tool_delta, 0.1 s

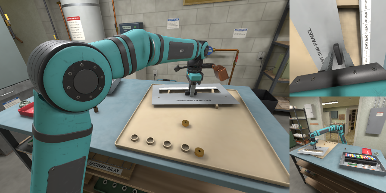R 233 349 637, 0 100 0, 8 0 100, 31. Base. Camera 1268, -3 49 87, 100 6 0

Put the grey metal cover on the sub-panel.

R500501501500500500469 B500500500
